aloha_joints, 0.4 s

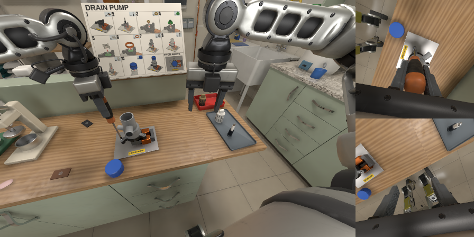R joints 113 54 -93 121 109 -96 92, 353 -196 252, 0 0 -100, -41 -91 0, 66. L joints 105 25 -95 86 -77 94 -24, 473 89 229, 0 3 -100, 100 7 0, 29. Torso joints 456. Base. Head -20 44. Camera 117 -28 473, 68 -25 -69, -34 -94 0
[1.831, 0.428, -1.649, 1.509, -1.347, 1.641, -0.424, 0.26, 1.970, 0.950, -1.626, 2.111, 1.908, -1.680, 1.599, 0.60, 0.456, 0.000, 0.000, 0.000, -0.350, 0.767]

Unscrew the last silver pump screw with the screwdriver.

[1.877, 0.424, -1.723, 1.502, -1.284, 1.588, 0.523, 0.00, 1.971, 0.948, -1.626, 2.109, 1.909, -1.681, 1.597, 0.60, 0.456, 0.000, 0.000, 0.000, -0.348, 0.766]
